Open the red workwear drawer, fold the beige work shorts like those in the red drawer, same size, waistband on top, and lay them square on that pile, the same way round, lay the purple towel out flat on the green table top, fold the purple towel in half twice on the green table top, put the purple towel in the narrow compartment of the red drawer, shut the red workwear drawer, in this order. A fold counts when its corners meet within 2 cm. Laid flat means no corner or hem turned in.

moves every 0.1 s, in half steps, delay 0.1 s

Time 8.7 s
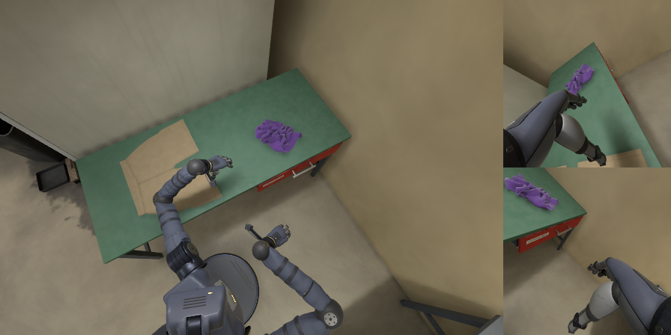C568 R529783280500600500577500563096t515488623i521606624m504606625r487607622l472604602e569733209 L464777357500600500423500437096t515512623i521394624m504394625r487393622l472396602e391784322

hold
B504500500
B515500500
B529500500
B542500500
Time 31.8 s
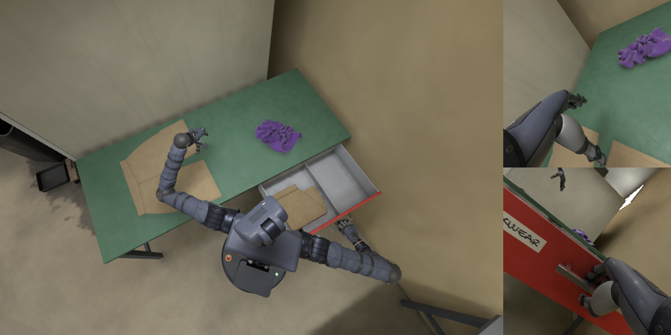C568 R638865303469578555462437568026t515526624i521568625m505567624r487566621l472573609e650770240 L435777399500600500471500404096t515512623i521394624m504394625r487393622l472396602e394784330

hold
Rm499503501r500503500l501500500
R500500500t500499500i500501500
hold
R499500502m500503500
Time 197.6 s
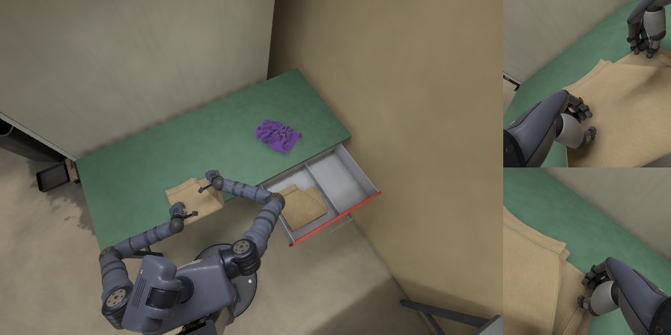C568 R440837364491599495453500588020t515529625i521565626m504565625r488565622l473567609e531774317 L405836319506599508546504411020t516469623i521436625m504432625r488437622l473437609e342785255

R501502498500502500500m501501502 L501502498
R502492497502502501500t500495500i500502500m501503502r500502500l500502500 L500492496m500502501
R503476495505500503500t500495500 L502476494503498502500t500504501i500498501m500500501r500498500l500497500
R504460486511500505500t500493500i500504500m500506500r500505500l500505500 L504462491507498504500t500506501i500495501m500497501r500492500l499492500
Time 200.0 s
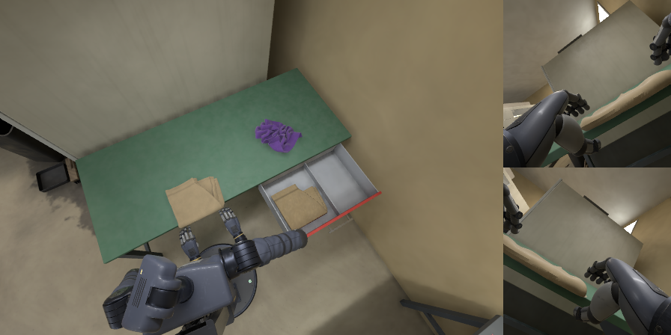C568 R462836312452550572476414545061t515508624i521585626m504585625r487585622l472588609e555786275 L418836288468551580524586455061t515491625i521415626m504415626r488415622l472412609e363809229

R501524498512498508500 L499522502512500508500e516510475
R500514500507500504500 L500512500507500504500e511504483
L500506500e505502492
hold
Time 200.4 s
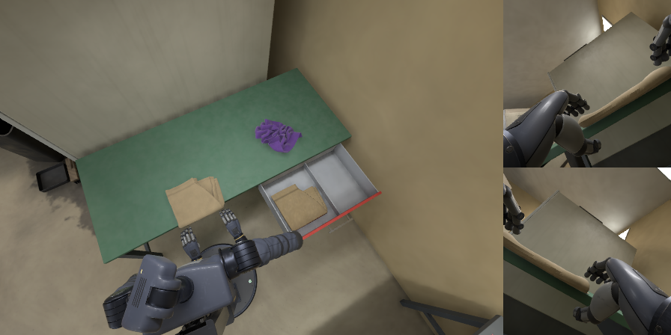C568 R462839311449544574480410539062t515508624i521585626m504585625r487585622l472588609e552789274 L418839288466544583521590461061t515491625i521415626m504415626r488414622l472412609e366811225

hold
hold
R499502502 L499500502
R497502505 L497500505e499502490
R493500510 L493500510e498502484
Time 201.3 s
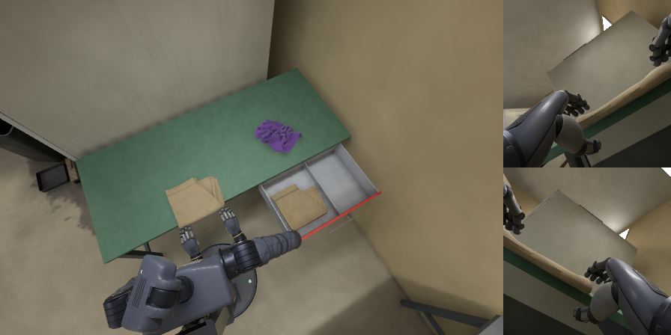C568 R459839316450544574479410539062t515508624i521585626m504585625r487585622l472588609e551790276 L416839293466545583521589460061t515491625i521415626m504415626r488414622l472412610e365811221

R485498526m500500501r500499500l500499500 L485498526i500499500r500501500l500501500e498500484
R485498526t500505500i500497500m500499500 L485498526t501495500i500502500m500502500e496500495
R484498528t500503500m500497500r500497500l500497500 L485498526t500497500i500503500r500503500l500503500
R485494526t500508500i500496500r500494500l500494500 L485494526t501490499i500506499m501503499
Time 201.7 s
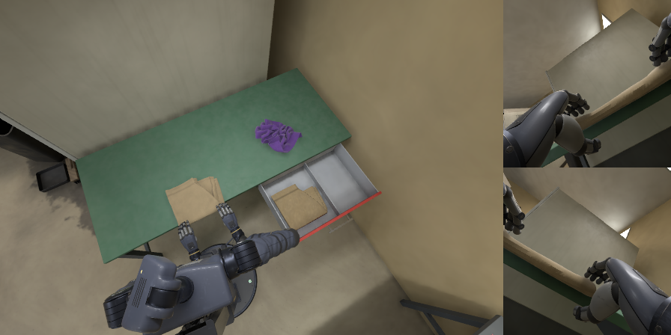C568 R456839322450544574479410539056t515512624i521583626m504584625r487584622l473586609e549791278 L413839299466545583521589460057t515489625i521416625m504417626r488416622l472414609e365811220

R486490525t500502500m500497500r500497500l500497500 L485490523t500498500i500502500m500504500r500503500
R491482518t500506500i500496500m500498500r500495500l500495500 L489482517t500495500i500503500m500503500r500504500l500504500
R494476513t501518497i499489499m500494499r500495500l500495500 L492476512t501484497i499510499m500506499r500507500l500507500
R495478511t500503500i500495500m500495500l500496500 L495478511t500497500i500505500m500505500l500505500
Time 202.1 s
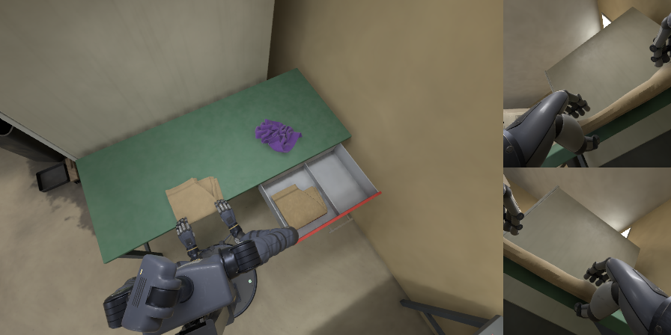C568 R454836326450544574479410539042t516521624i521576625m504580625r487578622l473579609e549791280 L410836303466545583521589460042t516480624i521423625m504421625r488421622l472420609e362810221

R495484508t499499500i500498500m500495500r500497500l500498500 L495484511t500498500m500502500r500506499l500506500
R496490507t499494501 L496492507t500490498i500506499m500505499r500506499l500506500
R496496507m500498500 L497496505t500498500i500502500m500501500
Lt499505501i500500501m500501501r500498500l500498500
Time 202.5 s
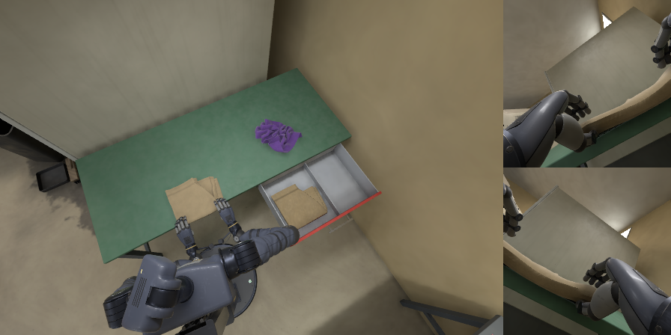C568 R453833328450544574479410539040t515520624i521574625m504575625r487575622l473577609e549790280 L409833304466545583521589460029t516472623i521429624m504427624r488429621l472427609e361809222

Lt499510502i500497501m500499501
Lt499507501
Lt500502500
hold
hold
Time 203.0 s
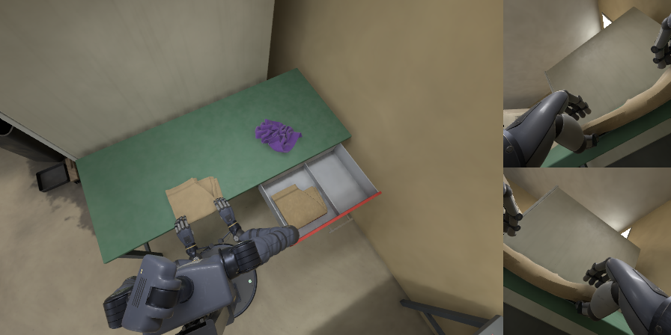C568 R453833328450544574479410539040t515519624i521574625m504574625r487575622l473577609e549790280 L409833305466545583521589460040t515481624i521426625m504426625r488425621l472424609e361809222

R501498498 Lt500499500
hold
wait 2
R500502500t500503500i500498500r500494500l500494500 L500502500t500496500i500502500m500501500r500506500l500506500
R499504497t501512498i500494499m500497500 L501504498t501488498i500506499m500504499
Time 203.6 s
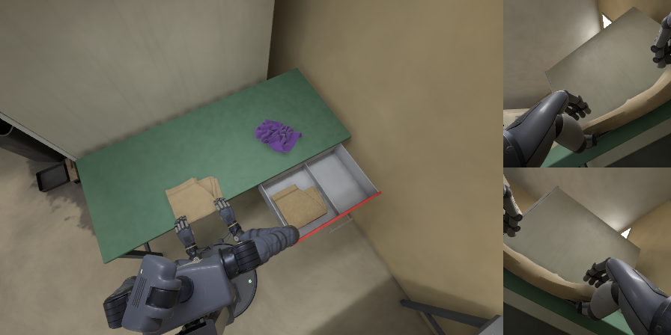C568 R453833328450544574479410539039t515520624i521574625m504574625r487573622l473576609e549790280 L409833305466545583521589460039t515480624i521426625m504426625r488427621l472425609e361809222

R499504497t500503500i500499500m500499500l500495500 L501504498t500496500i500502500m500502500r500505500
R501504498t501516496i500491498m500495499r500497500l500497500 L501504498t501485497i500508499m500505499r500504500l500503500
R501504498t503530489i499483495m500490497r500497500l500497500 L501504498t500501500i500502500m500503500r500501500l500501500
R502504497t504538482i499478493m500487496l500497500 L502504497t500496499i500503499r500503500l500503500
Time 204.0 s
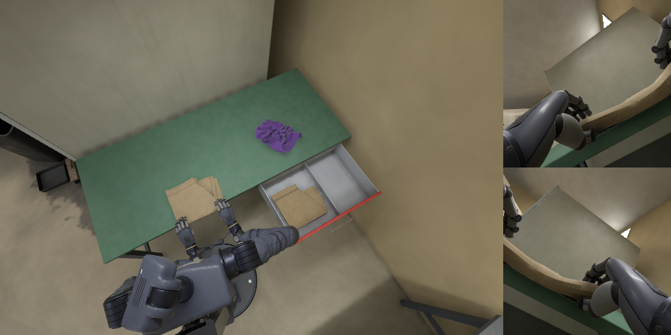C568 R453834327450544574479410539011t517539620i521563623m504568624r487567622l473570609e549790280 L409834304466545583521589460021t516468623i521434625m504431625r488433621l472430609e362810222

R502504497t503527486i499483494m500489497r500496500l500496500 L502504497t501482494i500510497m500506498r500503500l501504500
R501504498i500482494r500496500l500496500 L501506498t504466485i499518494m500510497
R499504497t503522488i500480493m500492498r500495500l500495500 L501506498t505467483i499519494m500511497r500503500
R501504498i500479493r500496500 L499504497t504473485i499517494m501509497r500503500l500503500
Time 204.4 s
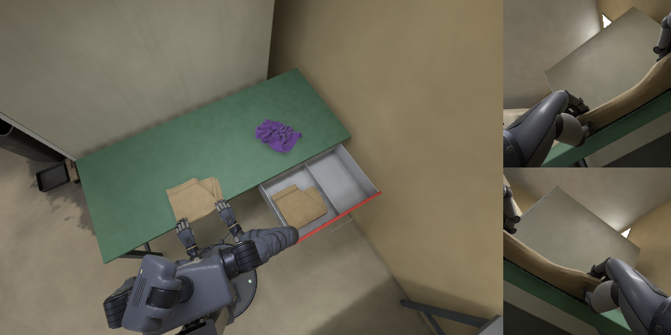C568 R453835327450544574479410539002t517546618i521563624m504562623r487563622l473565609e549791280 L410836304466545583521589460004t516457620i520438624m504437623r488436621l473434609e362810222

R502504497t503524487i499478492m501491498r500497500l500497500 L500504496i500519493r500503500
R502504497i499477491m501491497r500497500l500497500 L502504497t504473485i500521492m501509497r500504500l500504500
R499504497t503526486i499476491m501490497r500497500l500497500 L502504497t504473484m500510497
R501506498t503526485m500489496l500497500 L501504498t503472484i498522492r500503500l500503500
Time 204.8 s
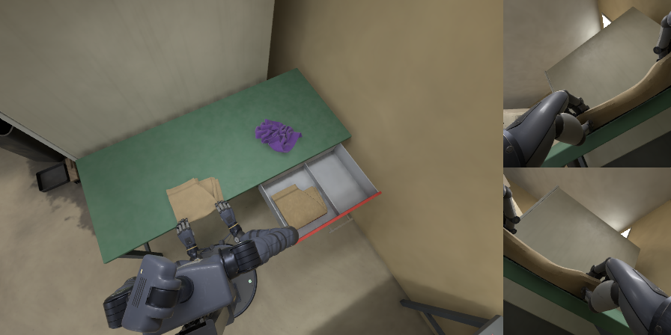C568 R454836326450544574479410539002t519545620i524563625m504561624r487558622l473560609e548791280 L410836303466545583521589460003t517456620i522438624m505438624r488439622l473438609e363810221

R501506498t502527484i496476490r500498500 L501504498i498523491m500510496r500503500
R501504498t501528483i492476490m500488495r500497500l500498500 L501504498t504471483m500510496r500503500l500502500
R501504498t503525485r500497500l499497500 L502504497i501524491m500511496r500503500l500502500
R502504497m501494498 L502504497
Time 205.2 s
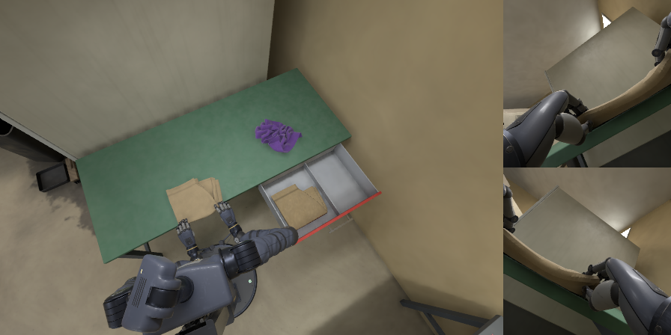C568 R454837326450544574480410539000t517550618i531559625m504555622r487555622l473557609e548792279 L410837303466545583521589460002t516456621i518438625m504439624r487441622l472441609e363810221

Rt503525485m501493498r500498500l500498500 Lt505470482r500503499
Ri488478491m501492497r500498500l500498500 L498502499t505469482i503525490m501511495l500501500
R500502500t503525484
Rt504526484i488476490m501491496 Lr500503499l500501500
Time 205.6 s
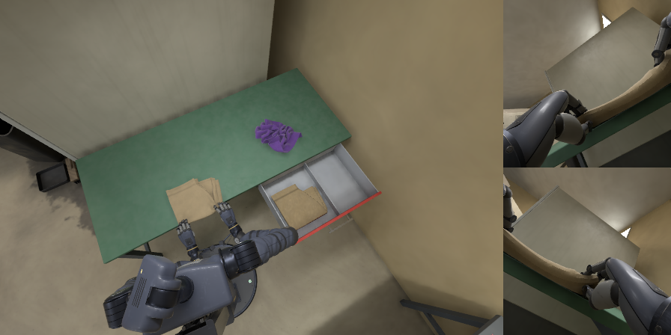C568 R454838326450544574480410539000t517550619i531560626m504555623r487553622l472555609e548792279 L410838303466544583521589460002t515456621i516438625m503440624r487442622l472442609e363810221

Rr500499500l500499500 Lt505468481l500501500
Ri491473488 L500500500m501512495
Rt504526483i496468487m500490496r500499500l500499500
Li504526489r501503500l500501500
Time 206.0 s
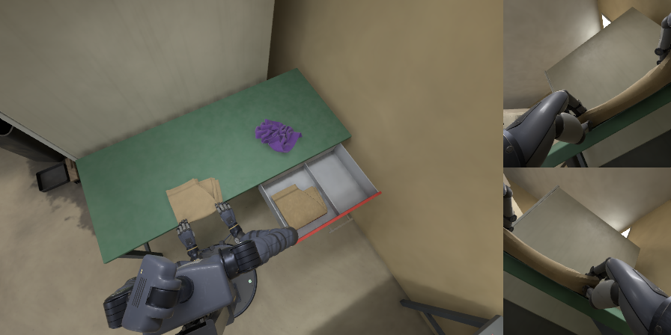C568 R454838326450544574479410539000t517550619i524564627m504555624r487552622l472554609e548792279 L410838303466545583520589460002t515456621i516438625m503440625r487443622l472443609e363810221

Rt504527482r500499500l500499500
Rt504528482i495468486m501491496r500498500l500498500 Li502527489
Lt504468480r500503499
hold
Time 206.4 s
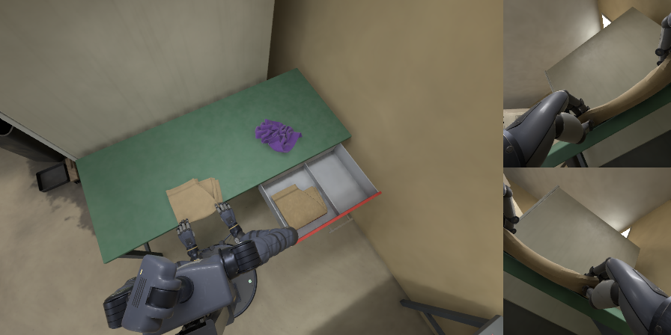C568 R454838326450544574479410539000t516550620i524563627m503553624r487550622l472552609e548792279 L410838303466544583521589460002t519456621i523438626m503440625r487444623l472444609e363810221

Ri495468486m502491496 Lt502467480m501513495l500501500
R500498500 L500500500t502467480
R500494500498500499500t504529481m501490495 L500494500498500499500r500503499
R497488501497500498500m501490495 L499488502497500498500t502466479i497527488m501513494
R497478501493500496500 L498478503493500496500
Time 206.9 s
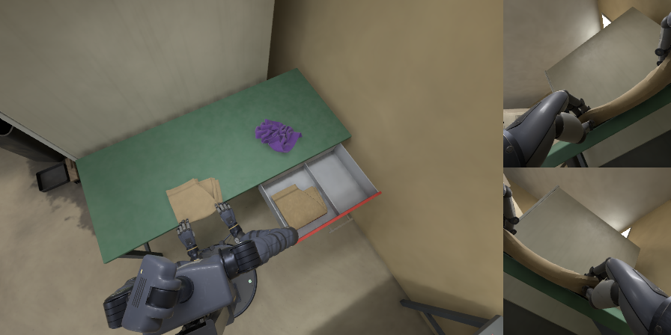C568 R454837326450545574479411540000t516550620i524563627m503553624r487550622l472552609e549791279 L410837303466545582521589460001t519456622i523438626m503441626r487445622l472445609e362810221

R496466502490500493500 L497466505489500495500
R496454507485500493500 L496454507485498493500e479490503
R495448508484500492500 L495446508484498492500e480490506
R494444513484500492500 L494444513484500492500i501528488e481492507
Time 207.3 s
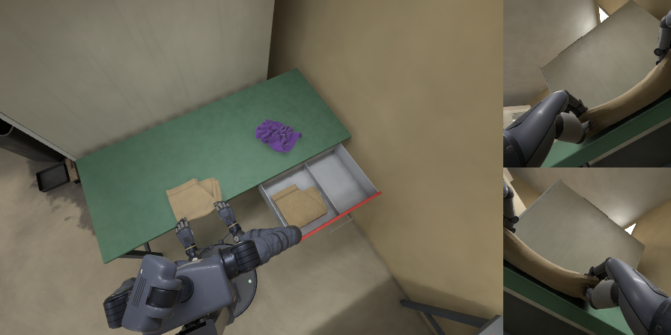C568 R453829327452554570475416548000t517550620i524563627m504553624r487550622l472552609e554785281 L410829304468554578525584452001t517456622i518438626m503442625r487446622l472445609e359808221

R492444516484500492500 L491446518485500490500
R490446520485500493500 L490446520485500490500l500501500
R490446520485500493500 L490446520484500492500r500501500
R490446520484500492500 L490446520485500493500t503465479
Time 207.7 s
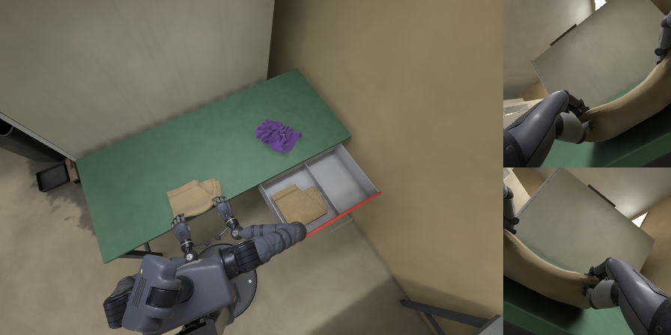C568 R451818330456564563470424557000t517550620i524563627m504553624r487550622l472552609e557779285 L408818307472565570530576442001t518457622i521438626m503442625r487446622l472445609e356807223

R489446521485500490500 L490446520487500491500e495494526
R489448521487500491500 L489448521485500490500e497492531
R488448523485500493500 L488448523484500492500t503465478i498528488r501502500
R488450523484500492500 L488450523485500493500
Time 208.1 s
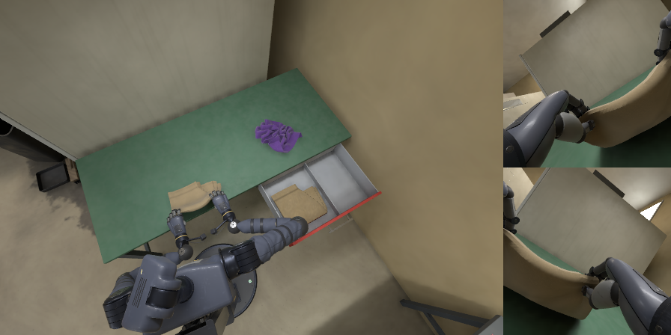C568 R449807334460574555465433565000t517549620i524563627m504553624r487550622l472552609e557774291 L406807311476574562535567434001t519457622i521438626m503442625r487447622l472446609e355806229

R488450523484500492500 L486450525485500493500m501513494
R488450523485500493500t504530481e486478541 L486450525487498491500t503464478r500501499l500501500
R488450526485502493500e483476544 L486448525487500491500
R489450524484500492500i495468486 L488448523485500493500i498528488
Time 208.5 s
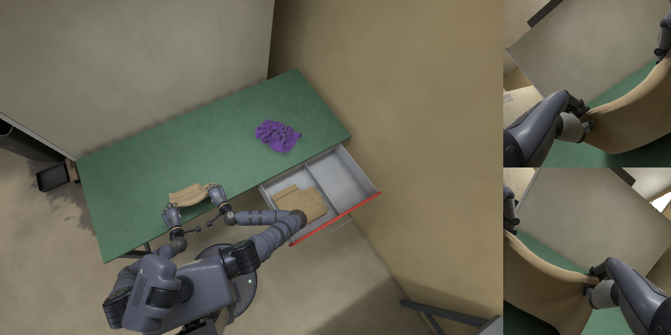C568 R447797339465581546462443573000t517550620i524563627m504553624r487550622l472552609e554770300 L403797316480582554538557427001t519457623i522439626m503443625r488448622l472446609e357804237

R487448520485500493500 L489448521485500493500t503463477r500501500e512486555
R488448518485500493500 L490448520487500491500i498529487e513484556
R491448518487500494500 L490446520488500492500e516482556
R491446518487500494500 L489446517487500494500e521478556
